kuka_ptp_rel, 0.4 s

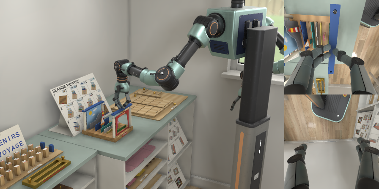R joints -58 6 126 4 -67 -16, 95 -254 70, 0 0 -100, 94 34 0, 126, tips 0 -75 146, 12 74 147, -12 74 147. L joints 5 42 91 41 -94 19, 441 472 183, 2 1 -100, -95 -31 -2, 4, tips 0 11 144, 12 -10 145, -12 -10 145. Torso joints 917. Base. Camera -983 1656 882, 69 -65 -32, -68 -73 0

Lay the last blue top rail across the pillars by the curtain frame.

L: PTP_REL {A1 -0.11, A2 -1.01, A3 -1.35, A4 -1.06, A5 1.13, A6 -0.87}
L: GRIP(0.0)
